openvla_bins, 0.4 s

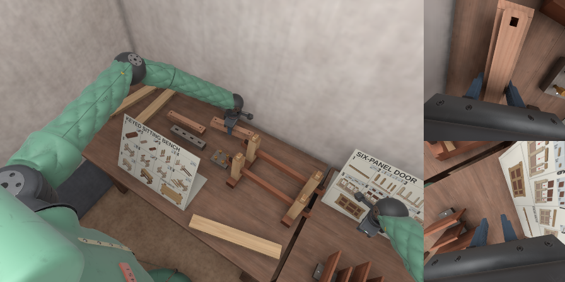R 557 310 979, 11 46 88, 70 -66 26, 29. L 106 -63 1413, 1 55 84, -47 74 -48, 44. Base. Camera 1193, -1 -55 -83

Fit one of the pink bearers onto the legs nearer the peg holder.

128 128 128 128 128 128 67 115 105 59 128 103 87 78 128 128 128
